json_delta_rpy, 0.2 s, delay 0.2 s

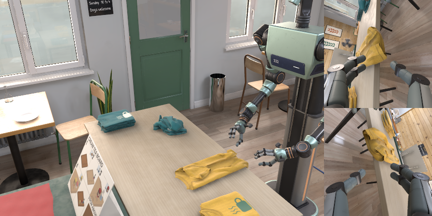R 337 -126 35, 79 49 -35, 48 -16 86, 56, tips 0 -37 145, 12 36 146, -12 36 147. L 351 96 28, 69 -61 -40, -47 5 -88, 55, tips 0 37 145, 12 -36 147, -12 -36 147. Base. Camera 1449 1080 1035, -41 -80 -43, -88 47 -4

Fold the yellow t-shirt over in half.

{"right": {"position": {"x": 4.3, "y": 6.3, "z": -4.1}, "rotation": {"roll": -1.3, "pitch": -3.0, "yaw": 3.8}}, "left": {"position": {"x": -0.1, "y": -4.1, "z": -5.4}, "rotation": {"roll": -1.0, "pitch": -2.3, "yaw": -0.8}}}
